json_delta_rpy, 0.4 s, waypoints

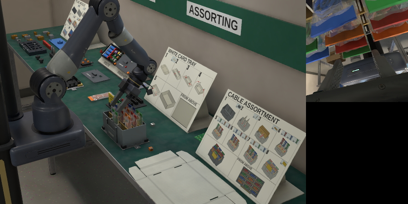R 356 36 154, -67 4 -74, -6 -100 0, 58. Base. Camera -359 -1503 1000, 45 78 -44, 86 -51 0

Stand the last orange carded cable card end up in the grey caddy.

{"arm": {"position": {"x": -0.4, "y": 37.5, "z": 23.7}, "rotation": {"roll": -0.8, "pitch": -7.1, "yaw": -0.2}}, "base": {"forward": -0.2, "left": -0.6, "turn_left": 0.0}}
